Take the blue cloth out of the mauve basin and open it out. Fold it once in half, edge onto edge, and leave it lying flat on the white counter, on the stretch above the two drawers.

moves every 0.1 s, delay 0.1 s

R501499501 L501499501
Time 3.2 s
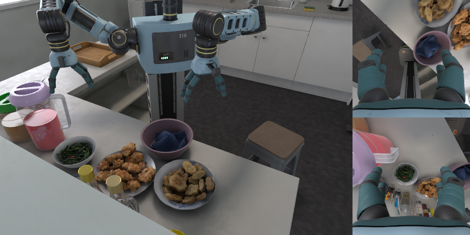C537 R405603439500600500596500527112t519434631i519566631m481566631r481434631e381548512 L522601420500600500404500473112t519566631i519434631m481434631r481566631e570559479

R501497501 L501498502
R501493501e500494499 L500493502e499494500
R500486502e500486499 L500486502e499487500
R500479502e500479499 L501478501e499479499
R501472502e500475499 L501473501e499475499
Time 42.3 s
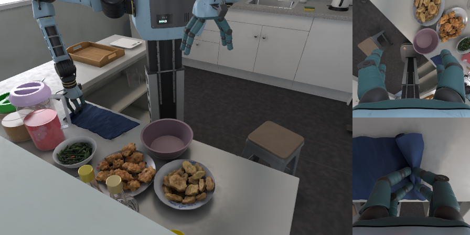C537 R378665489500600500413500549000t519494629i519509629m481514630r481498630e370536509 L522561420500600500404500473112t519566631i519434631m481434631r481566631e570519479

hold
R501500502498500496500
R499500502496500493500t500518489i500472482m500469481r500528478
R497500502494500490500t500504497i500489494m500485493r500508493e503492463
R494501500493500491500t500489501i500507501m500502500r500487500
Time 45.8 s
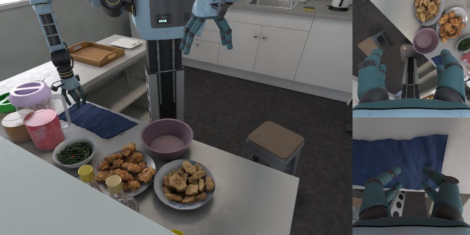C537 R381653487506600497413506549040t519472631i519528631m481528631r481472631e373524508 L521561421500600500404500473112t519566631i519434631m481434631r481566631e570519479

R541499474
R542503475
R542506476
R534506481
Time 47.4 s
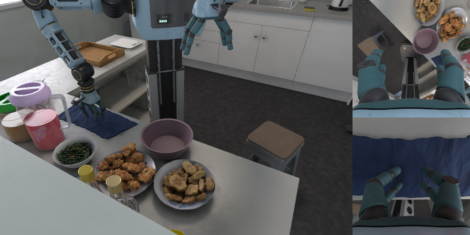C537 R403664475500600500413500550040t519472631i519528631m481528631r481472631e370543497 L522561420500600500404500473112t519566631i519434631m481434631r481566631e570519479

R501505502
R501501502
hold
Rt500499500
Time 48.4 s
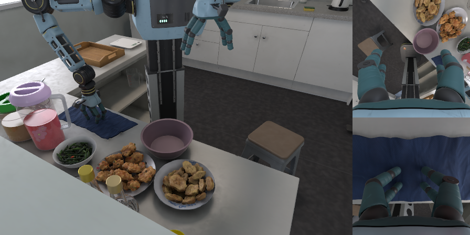C537 R403666475499600500413500550040t519472631i519528631m481528631r481472631e370545495 L522561420500600500404500473112t519566631i519434631m481434631r481566631e570519479

hold
hold
Rt500505500i500495500m500495500r500505500
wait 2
Rt500505500i500495500m500495500r500505500
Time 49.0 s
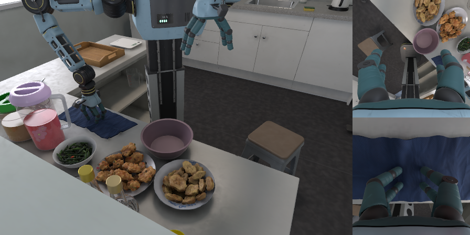C537 R403666475500600500413500550034t519476631i519525631m481525631r481474631e370545495 L522561420500600500404500473112t519566631i519434631m481434631r481566631e570519479

Rt500505500i500495500
Ri500495500m500496500r500504500
Rt500505500i500495500m500496500r500504500
Rt500505500i500495500m500496500r500504500
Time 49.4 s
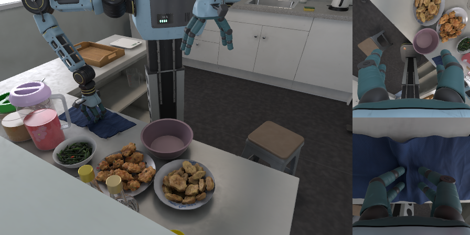C537 R403666475500600500413500550025t519480631i519521631m481522631r481477631e370545495 L522561420500600500404500473112t519566631i519434631m481434631r481566631e570519479

Rm500496500r500504500
Rt500504500i500496500m500496500r500499500
Rt500504500i500496500m500496500
Rt500504500i500496500
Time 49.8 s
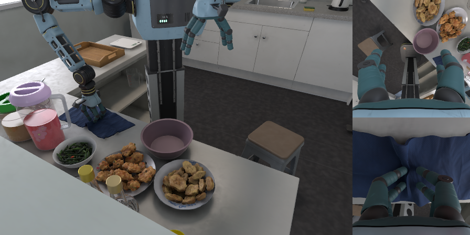C537 R403666475499600500413500550016t519485631i519517631m481518631r481480630e370545495 L522561420500600500404500473112t519566631i519434631m481434631r481566631e569519479

Rt500504501i500496501m500502501
Rt500504501i500496501
Rt500504501i500496501
Rt500505500i500495500
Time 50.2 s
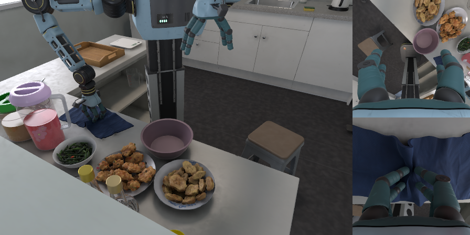C537 R403666475499600499413500550008t519490631i519514631m481517631r481479630e370545495 L522561420500600500404500473112t519566631i519434631m481434631r481566631e569519479

Rt500506500i500494500
Rt500506500i500494500
Rt500505500i500494500
Rt500506497i500491496m500491497r500508498
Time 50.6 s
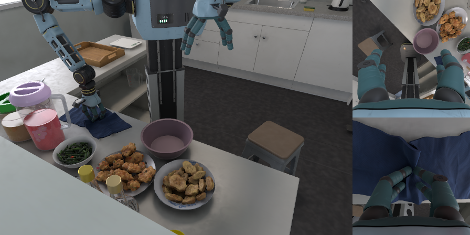C537 R403666475499600499413500550000t519494632i519510632m481518631r481478631e370545495 L522561420500600500404500473112t519566631i519434631m481434631r481566631e570519479

Rt500516490i500475486m500475489r500524491
Rt500525483i500463474m500463478r500536481
Rt500527482i500461471m500467478r500533480
R501503501i500462472m500474482r500527483
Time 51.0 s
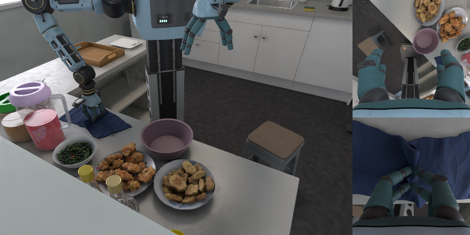C537 R403666475499600499413499550000t519495631i519509631m481505627r481491627e370545495 L522561420500600500404500473112t519566631i519434631m481434631r481566631e569519479

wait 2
R501490501
R501477501
R501465501
R500461502e500473530
R498459503501500499500
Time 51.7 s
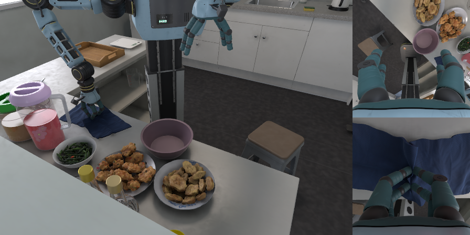C537 R403660475499600500413500550000t519495631i519509631m481505627r481491627e370541500 L521561420500600500404500473112t519566631i519434631m481434631r481566631e570519479

R495458504502500498500
R493457504504499497500
R491457505504499497500
R490456505505499497500e514467529
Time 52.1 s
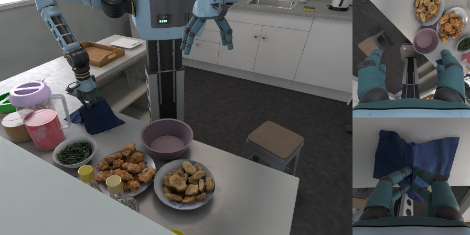C537 R401646476501600502413500550000t519495631i519509631m481505627r481491627e371529511 L522561420500600500404500473112t519566631i519434631m481434631r481566631e570519479

R488456506505500498500e516470530
R489456507505500498500e518474531
R489456507505500497500
R489456507505500497500
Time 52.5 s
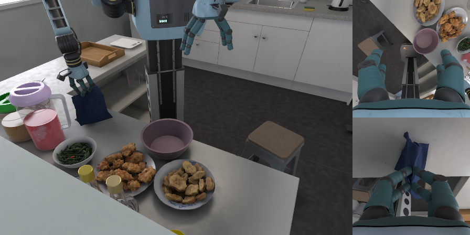C537 R397630477504600507413499550000t519495631i519509631m481505627r481491627e377518521 L522561420500600500404500473112t519566631i519434631m481434631r481566631e570519479

R490458506504499497500
R493470505503499497500
hold
R500495502501500499500
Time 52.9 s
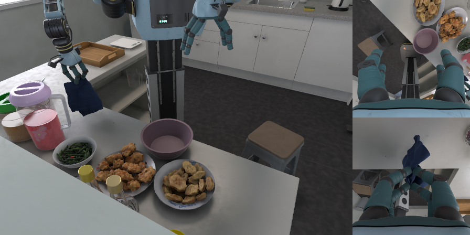C537 R394616479507599512413500549000t519495631i519509631m481505627r481491627e384512531 L522561420500600500404500473112t519566631i519434631m481434631r481566631e570519479

hold
hold
R501499501
hold
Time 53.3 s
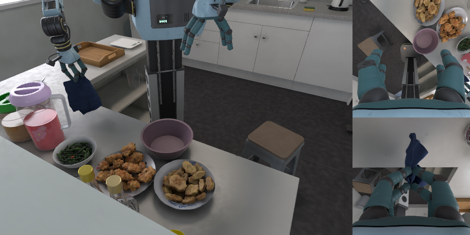C537 R393615479508599513413500549000t519495631i519509631m481505627r481491627e384512531 L522561420500600500404500473112t519566631i519434631m481434631r481566631e569519479

hold
hold
hold
hold
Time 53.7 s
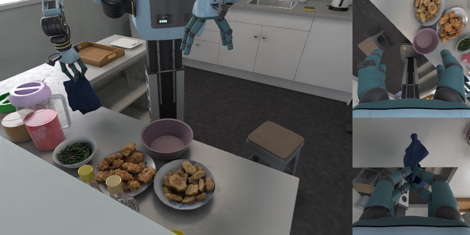C537 R393615479508599513413500549000t519495631i519509631m481505627r481491627e384512531 L522561420500600500404500473112t519566631i519434631m481434631r481566631e570519479

hold
hold
hold
hold
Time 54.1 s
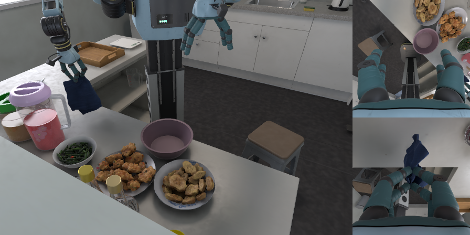C537 R393615479508599513413500549000t519495631i519509631m481505627r481491627e384512531 L522561420500600500404500473112t519566631i519434631m481434631r481566631e570519479

hold
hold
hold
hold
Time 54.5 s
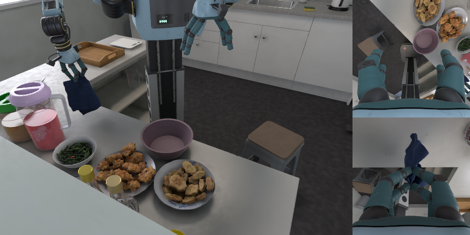C537 R393615479508599513413500549000t519495631i519509631m481505627r481491627e384512531 L522561420500600500404500473112t519566631i519434631m481434631r481566631e570519479

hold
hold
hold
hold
